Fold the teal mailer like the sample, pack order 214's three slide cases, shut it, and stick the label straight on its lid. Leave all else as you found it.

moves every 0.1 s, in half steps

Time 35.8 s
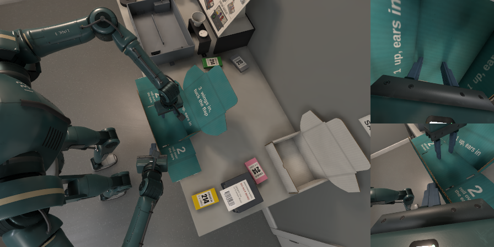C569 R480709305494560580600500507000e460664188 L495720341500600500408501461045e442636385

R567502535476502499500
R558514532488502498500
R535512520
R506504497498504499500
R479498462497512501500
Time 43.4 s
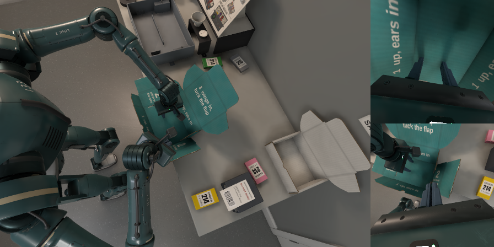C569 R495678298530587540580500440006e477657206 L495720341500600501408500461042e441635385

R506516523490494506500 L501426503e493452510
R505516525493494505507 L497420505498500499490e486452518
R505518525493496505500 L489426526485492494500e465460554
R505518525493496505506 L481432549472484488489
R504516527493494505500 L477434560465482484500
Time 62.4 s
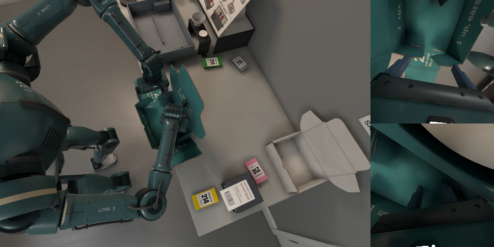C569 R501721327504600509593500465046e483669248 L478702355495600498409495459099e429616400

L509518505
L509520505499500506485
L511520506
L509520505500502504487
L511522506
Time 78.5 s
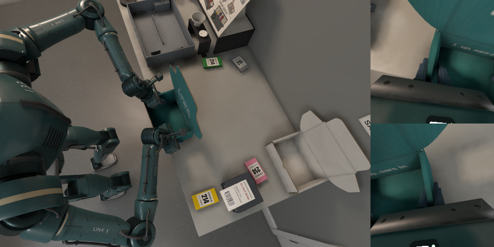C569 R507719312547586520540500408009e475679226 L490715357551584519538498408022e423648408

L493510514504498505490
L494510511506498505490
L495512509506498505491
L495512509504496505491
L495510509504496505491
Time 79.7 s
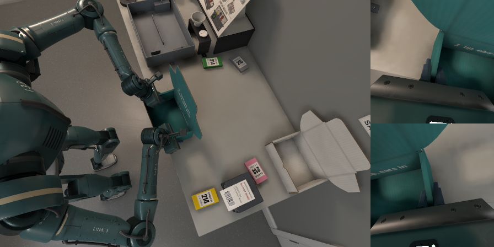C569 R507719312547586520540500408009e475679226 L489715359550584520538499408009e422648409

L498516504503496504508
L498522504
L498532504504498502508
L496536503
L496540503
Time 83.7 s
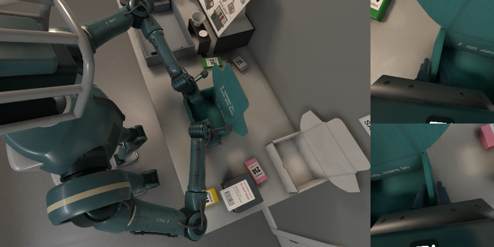C569 R549718318549585518534500406029e515680233 L533717365549585518534500406023e464648413

R498462499 L496462498
R494428499 L494428499
R491412495 L491412500e494450512
R493414487498500504540 L487416507497500505540
R496442444488502528540 L474442550490500533540
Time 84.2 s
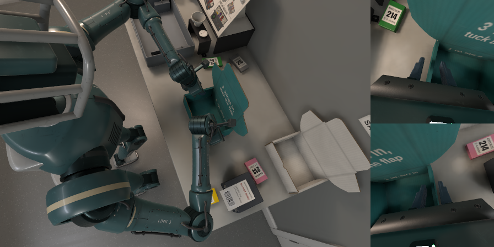C569 R547699315547587518535500406033e519675234 L531699366546587517534500406043e462639416

R492468399480502551540 L458468593480502560533
R477488393486502540534 L463486605482504547500
R459502411495500518500e478488421 L479500595490506519500
R449512421 L488508591
R448512423 L496508590500504500500e454502523
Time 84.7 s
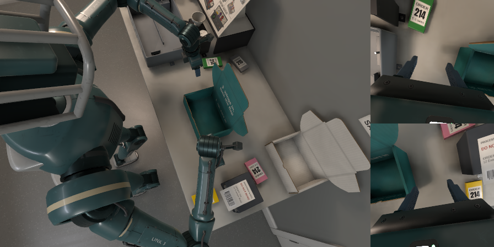C569 R538698290526596510534500406072e516670216 L524697393523597507531500405072e448636425

R449512426 L528514576500504500500e491500504
R452514423499502502500 L565522561500504500500e531506484
R476524408 L584528551500504500500
R501534390500502500503 L587528550500506500500
R515538381 L584534546501506498500
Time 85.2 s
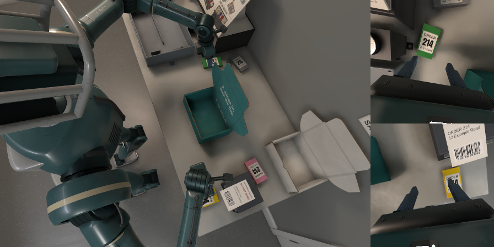C569 R532704265526596510533500405075e500660191 L542703409523597506526499404072e455638421

R516538387 L575542542501504498500
R510524424498500499500 L550530526
R504508471 L519512510
L504502500
hold
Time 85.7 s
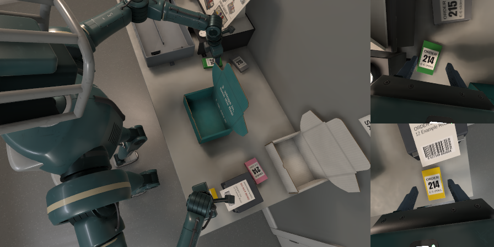C569 R534708253527596509533500405075e489645179 L550708414524597506525500403072e463643415

hold
hold
hold
R497500501 L500498500
hold
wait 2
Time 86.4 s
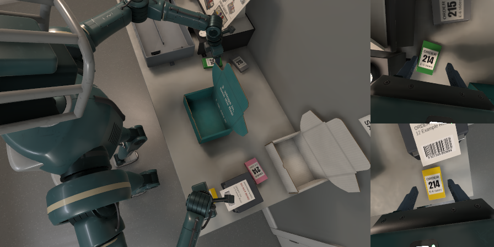C569 R533708253527596509533500405075e489646179 L550708413524597506525500403072e463643415

L500530504
L497556510
L496562507e504522493
L499544502500502500500
L501524498
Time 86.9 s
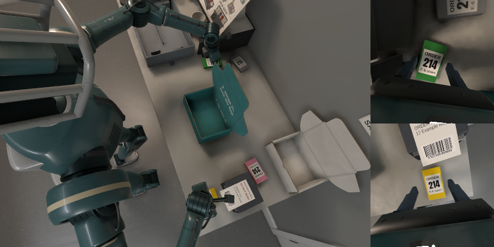C569 R533708253527596509533500405075e489646179 L550719415524597506525500403072e464647413

hold
L500500500
L498498499500500500492
hold
hold
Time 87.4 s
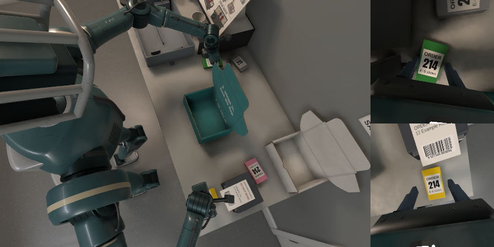C569 R533709253527596509532500405075e489646179 L550720415524597506524500403064e464648413

L502500501500500500492
hold
L500500500500500500492
hold
L500500500500500500492
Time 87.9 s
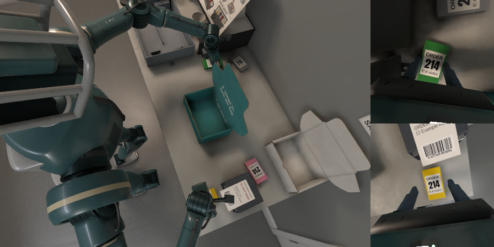C569 R533708253527596509533500405075e489646179 L550720415524597506525500403055e464648413

L499494497
L493462487
L491432479
L492446485
L497480494
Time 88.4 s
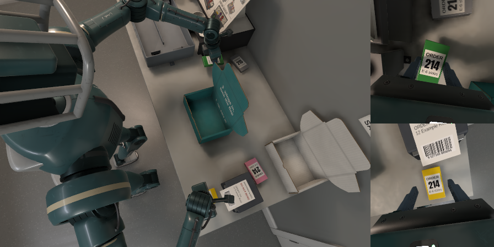C569 R533708253527596509533500405075e489646179 L548710412524597506524500403055e462643416

hold
hold
L460468477502496501500
L420440454e436458548
R498498499 L392436439501494498500e421458551
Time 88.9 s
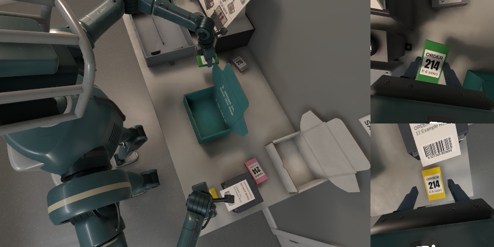C569 R533709253527596509533500405075e489646179 L538702405524597507526501404055e455639421

L381454429499492502500e422474545
L412470413499494502500e460482520
L463486402499494502500e515488492
L499494394
L513498394500496500500
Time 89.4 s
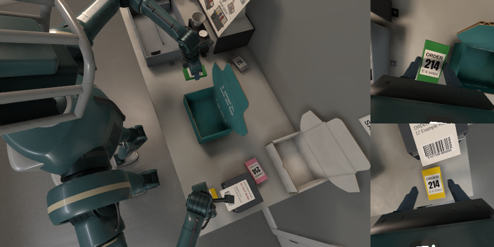C569 R533708253526596509532500405075e489646179 L524696380523597508531500405055e451634423

L523498395
L533500398500498500500
L539502399e577498434
L539504401
L539510403501500498500
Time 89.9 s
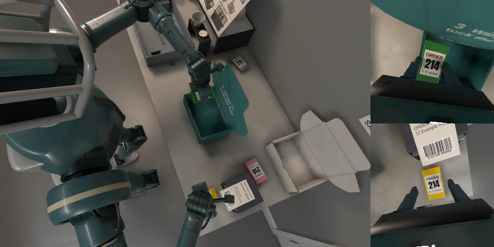C569 R533708253527596509532500405075e489646179 L533697353522597508533500406055e471635408

L540524406
L534556427
L521594455e528546451
L510598481
L503574495499500497516
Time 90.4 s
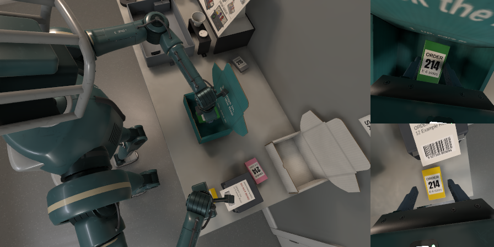C569 R533708253526596509533500405075e489646179 L540715339522597508533500406055e482644392

L497544501
L499516502500500500500
hold
L500498500
L498454504
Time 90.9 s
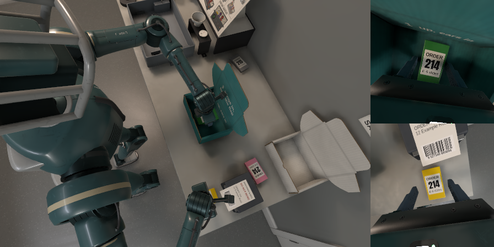C569 R533708253527596509533500405075e489646179 L539718339523597508533500406071e481647392

L496392507
L482382534e480436543
L467418568500500500492e460450567
L466452591500514491500e432470591
L471468593501532476500e408482603
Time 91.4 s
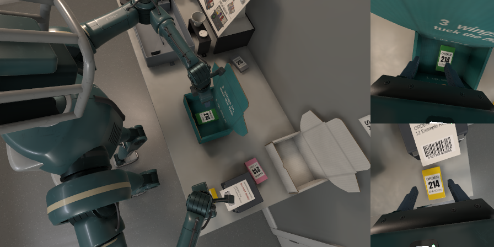C569 R533708253526596509533500405075e489645179 L533695354529595507526499404063e473635406

L474472593501544464492e386494605
L473472590502548462500e370500597
L475470586502550462492e363502580
L476472580501550464500
L489466564497552471496
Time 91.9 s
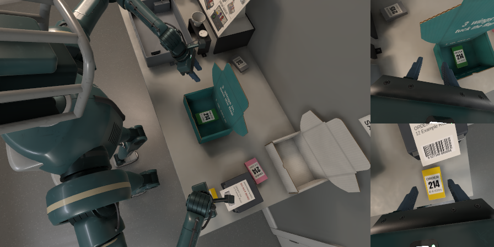C569 R533708253527596509533500405075e489645179 L527687377559579487481499402044e438635429

L505464543491554482500
L516458531491554486500
L517456527491554486500
L515456528490556485500
L515454528490558485500e511530497
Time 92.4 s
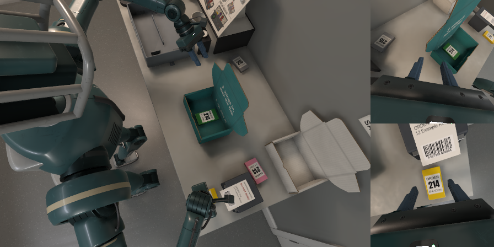C569 R533708253527596509533500405075e489645179 L530675387555569453436498423043e427636432

L517454524490560485500e533528493
L527462509489556487500
L538466497487550491500
L541470494488548494500
L536474496490542493500
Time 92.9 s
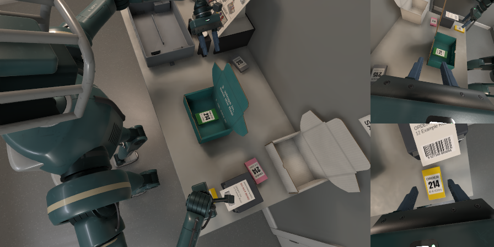C569 R533708253527596509533500405075e489646179 L539666388531558425408499461043e444641427

L519484499496522495500
hold
L499500502500500500500
hold
hold
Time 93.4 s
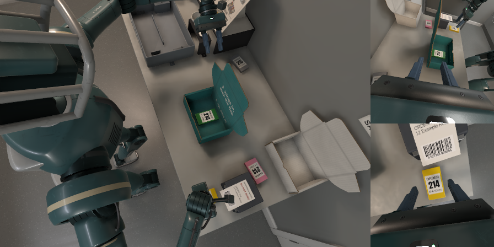C569 R533708253527596509533500405075e489646179 L540665388527557422406500467043e451641423

R501530498500498500500
R499556497
R499560497499498502500
R501544498
R500524500
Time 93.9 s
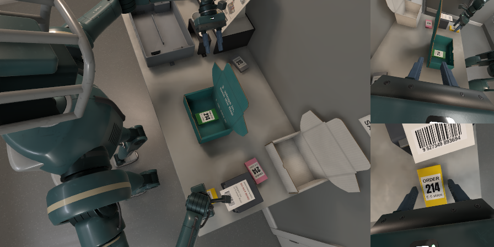C569 R533719252526596509534500406075e489650180 L540665388527557423406500467043e451641423

R500508500
hold
R500500500501500498492
hold
R500498500500500500492
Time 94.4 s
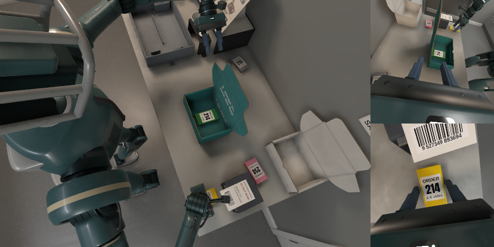C569 R533720252526596509534500406063e489650180 L540665388527557423406500467043e451641423

hold
R500500500500500500492
hold
R500500500500500500492
hold
